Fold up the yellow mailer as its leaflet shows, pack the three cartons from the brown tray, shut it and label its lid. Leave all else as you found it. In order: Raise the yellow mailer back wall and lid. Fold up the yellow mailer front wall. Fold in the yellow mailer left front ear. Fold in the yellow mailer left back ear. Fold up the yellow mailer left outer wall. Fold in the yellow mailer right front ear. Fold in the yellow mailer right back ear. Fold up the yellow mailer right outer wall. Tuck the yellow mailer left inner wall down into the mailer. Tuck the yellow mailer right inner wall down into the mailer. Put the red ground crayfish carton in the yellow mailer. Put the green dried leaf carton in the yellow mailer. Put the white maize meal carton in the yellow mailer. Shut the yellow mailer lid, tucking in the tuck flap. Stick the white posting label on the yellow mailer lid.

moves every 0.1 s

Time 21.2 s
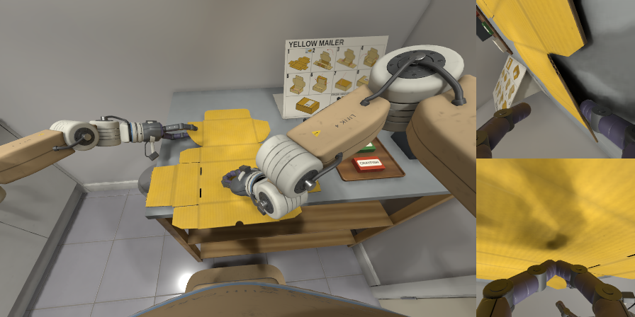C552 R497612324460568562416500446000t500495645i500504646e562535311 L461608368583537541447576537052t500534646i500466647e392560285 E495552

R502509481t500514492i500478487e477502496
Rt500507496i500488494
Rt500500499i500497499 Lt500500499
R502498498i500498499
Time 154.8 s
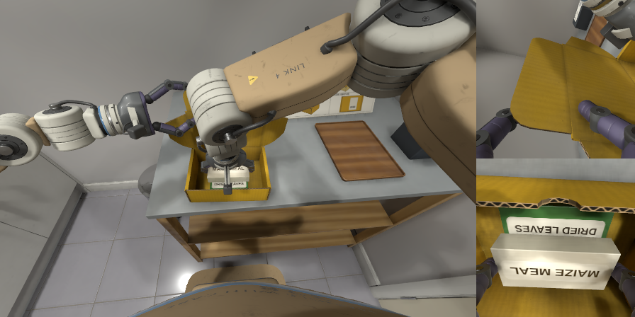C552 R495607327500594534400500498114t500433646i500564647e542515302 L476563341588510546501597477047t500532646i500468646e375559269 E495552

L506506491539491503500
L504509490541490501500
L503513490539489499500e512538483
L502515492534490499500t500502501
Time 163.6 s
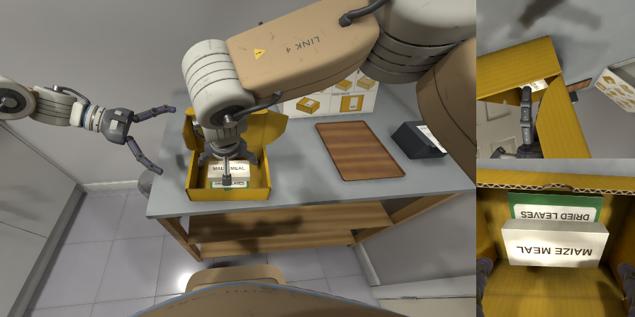C552 R495599328500594534400500499126t500425646i500574647e543510301 L456588339585551510505474596126t500594633i500407634e378542277 E495552

hold
hold
R504492495500494500500t500506500i500494500 L500506493497499503500
R508485492500486501500t500513500i500488500 L499516486492498507500
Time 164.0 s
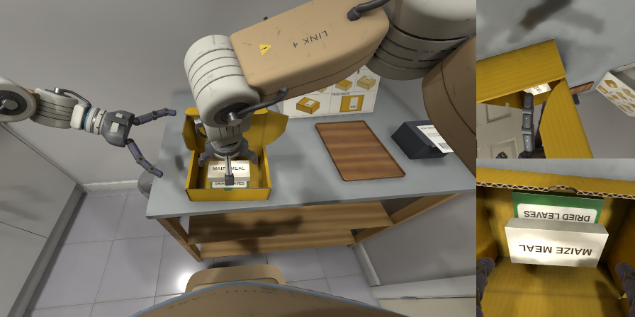C552 R496597327497594534400500492124t500429646i500570647e545509301 L455591337583554509505477597126t500594633i500407634e378542277 E495552

R516482490501477502500t500512500i500488500 L498526479487497511500
R524482490502471503500t500510500i500489500e548483506 L498533475485496513500
R531486492503469505500t500507500i500489500 L504538476486495512500
R535492494504469507500t500505500i500489500 L511537482490496509500
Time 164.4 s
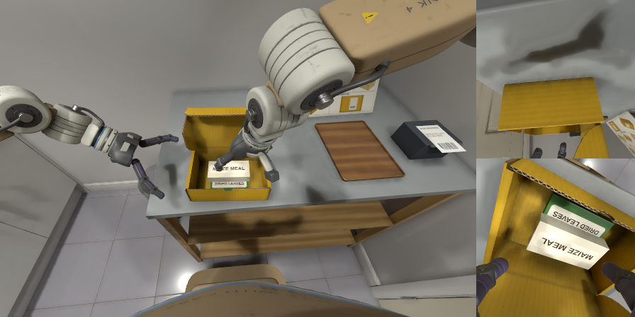C552 R506592323478592532412496452096t500443646i500555647e565503303 L455606328573568501501497600126t500594633i500407634e378544278 E495552

R536495495506470508500t500505500i500489500 L516530490495498506500
R537495496508471508500t500506500i500489500 L518520496
R538495496510470508500t500507500i500489500 L520513498
R538495497511472509500t500508500i500489500 L521506499500500500500
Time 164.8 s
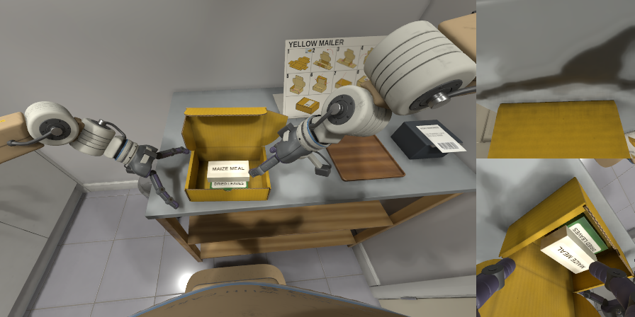C552 R519590321454584529441495419075t500450646i500542647e598510300 L462615326571571500500500600126t500594633i500407634e382549281 E495552

R543494503511475511500t500508500i500488500 L521502499
R549493509511478514500t500508500i500495500 L520500499
R554491515510481517500t500508500i500495500e564537440 L516499499
R553490521509483518500t500510500e542527450 L511498499
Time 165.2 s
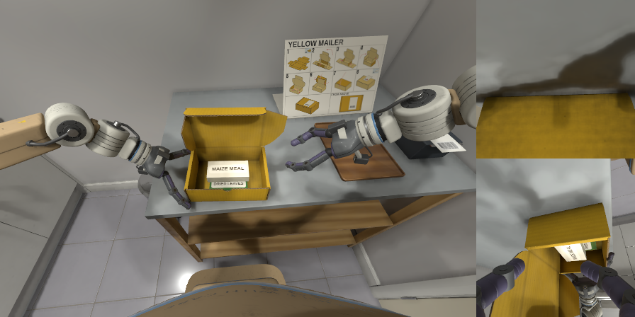C552 R539586326429567522469499405056t500461646i500534647e630526279 L469615326570571500500500600126t500594633i500407634e385551284 E495552

R538489531508485515500t500503500i500492499 L506498499
R521490543508486511500t500511498i500480495 L501499500
R504490552507487507500t500504499i500495499
R495491555506488505500t500502500i500506501
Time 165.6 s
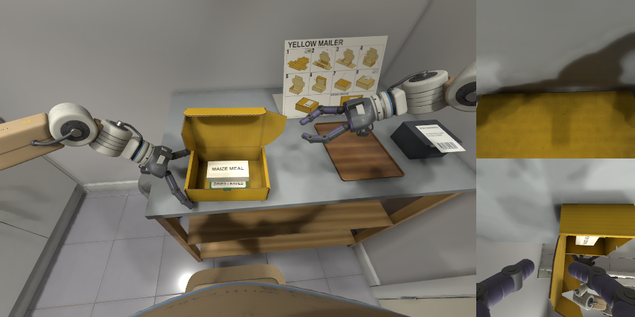C552 R547582345416554512489505401036t500469645i500522645e630530280 L471616326570571500500500600126t500594633i500407634e386551285 E495552

R492492545504491504500
R493493533504494503500
R496495517503497501500
hold
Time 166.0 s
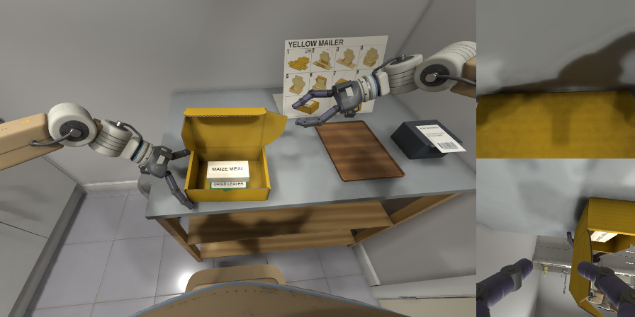C552 R545581357414550507497510401047t500468646i500531647e619530292 L471615326571571500500500600126t500594633i500407634e387551284 E495552

hold
hold
hold
hold
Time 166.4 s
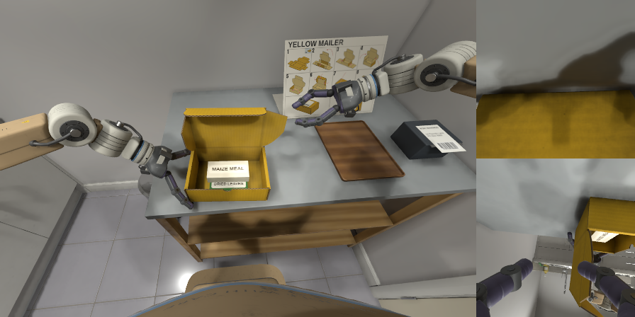C552 R545580357414550508497510401047t500468646i500531647e619530292 L471615326571571500500500600126t500594633i500407634e386551284 E495552

R499498499 L499499499
R498498499 L498499499
hold
hold
